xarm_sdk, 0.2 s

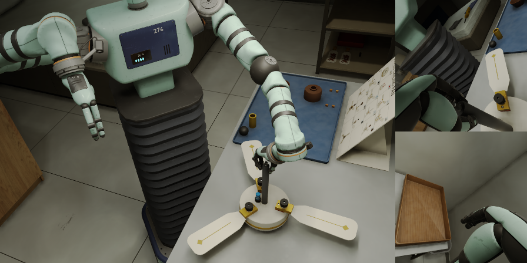R 471 -242 1410, 0 0 -100, 100 0 0, 81, tips 13 -10 103, 18 89 104, 3 90 105. L 488 196 1042, 0 0 -100, 96 28 0, 19, tips 14 -23 104, 16 -56 105, 3 -53 105. Base. Camera 1168 -222 1938, -71 22 -67, 38 92 -10
right.set_servo_cartesian([471.1, -241.9, 1409.9, 179.9, -0.1, 90.0])
right.set_gripper_position(850)
right.move_thumb(12.6, -10.4, 103.3)
right.move_index(17.8, 89.0, 104.3)
right.move_middle(3.4, 89.6, 105.3)
left.set_servo_cartesian([488.1, 196.4, 1042.1, 179.8, 0.0, 106.3])
left.set_gripper_position(196)
left.move_thumb(14.4, -23.5, 104.2)
left.move_index(16.0, -56.1, 105.4)
left.move_middle(2.8, -53.3, 104.6)
base.move(0.0, 0.0, 0.0)

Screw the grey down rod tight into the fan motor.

right.set_servo_cartesian([470.7, -240.1, 1410.4, 180.0, 0.0, 90.0])
left.set_servo_cartesian([487.4, 197.1, 1041.6, 179.8, -0.1, 106.2])
left.set_gripper_position(267)
left.move_thumb(13.4, -18.9, 104.2)
left.move_index(16.5, -60.1, 105.4)
left.move_middle(2.8, -58.3, 104.6)
base.move(0.1, -0.1, 0.0)
